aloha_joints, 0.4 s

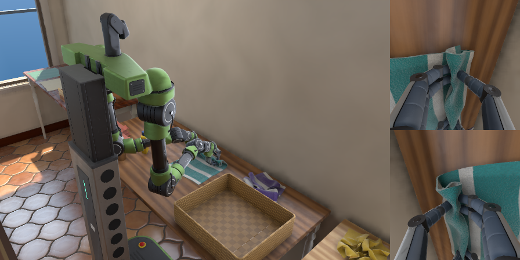R joints -24 -4 102 -37 -38 -140, 574 -78 836, 46 0 -89, -89 0 -46, 10, tips 0 -13 145, 12 13 146, -12 14 146. L joints -23 -5 103 -36 -38 -141, 567 84 835, 45 0 -89, 89 0 45, 6, tips 0 12 145, 12 -11 146, -12 -11 146. Torso joints 629. Base. Camera -564 -1196 1920, 57 66 -48, 76 -65 1
[-0.405, -0.088, 1.793, -0.630, -0.666, -2.456, 0.05, 0.000, 0.012, 0.145, 0.012, -0.011, 0.146, -0.012, -0.011, 0.146, -0.413, -0.065, 1.772, -0.641, -0.669, -2.446, 0.08, 0.000, -0.013, 0.145, 0.012, 0.013, 0.146, -0.012, 0.014, 0.146, 0.629, 0.000, 0.000, 0.000]

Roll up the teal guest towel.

[-0.386, -0.042, 1.803, -0.466, -0.813, -2.607, 0.21, 0.000, 0.023, 0.146, 0.012, -0.022, 0.147, -0.012, -0.022, 0.147, -0.393, -0.021, 1.779, -0.474, -0.807, -2.592, 0.21, 0.000, -0.023, 0.145, 0.012, 0.022, 0.147, -0.012, 0.022, 0.147, 0.629, 0.000, 0.000, 0.000]
